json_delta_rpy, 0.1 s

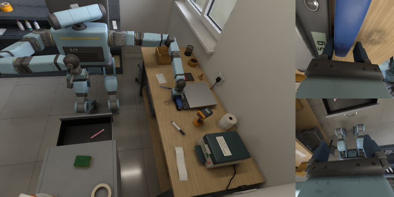R 507 15 508, 0 1 -100, 0 -100 -1, 94. L 472 721 254, 0 5 -100, -1 -100 -5, 54. Camera 1177 256 1207, -59 18 -79, 16 98 11

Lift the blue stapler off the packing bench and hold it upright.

{"left": {"position": {"x": -0.1, "y": 0.0, "z": 0.0}}}
